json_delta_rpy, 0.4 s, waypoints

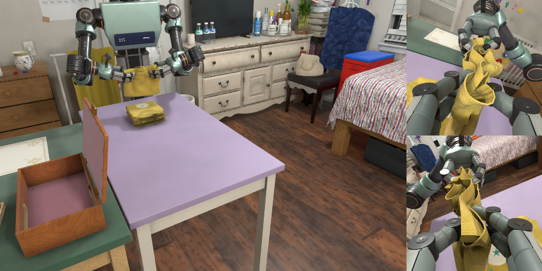R 534 -98 210, -6 94 -32, 96 -4 -29, 0, tips 0 -11 146, 12 4 147, -12 5 146. L 523 0 210, 2 -97 -24, -94 -10 33, 0, tips 0 9 145, 12 -9 148, -12 -8 148. Base. Camera 1868 -244 563, -83 30 -46, 36 93 -3

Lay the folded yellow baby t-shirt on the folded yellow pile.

{"right": {"position": {"x": 8.1, "y": -12.1, "z": -2.9}, "rotation": {"roll": -1.6, "pitch": 9.6, "yaw": -2.3}, "thumb": {"thumb_x": 0.0, "thumb_y": 29.6, "thumb_z": -17.5}, "index": {"index_x": 0.0, "index_y": -22.9, "index_z": -12.6}, "middle": {"middle_x": 0.0, "middle_y": -21.5, "middle_z": -11.9}}, "left": {"position": {"x": 6.9, "y": -12.1, "z": -3.3}, "rotation": {"roll": -1.1, "pitch": 10.1, "yaw": 2.6}, "thumb": {"thumb_x": 0.0, "thumb_y": -28.2, "thumb_z": -16.7}, "index": {"index_x": 0.0, "index_y": 24.2, "index_z": -13.1}, "middle": {"middle_x": 0.0, "middle_y": 23.8, "middle_z": -13.0}}}
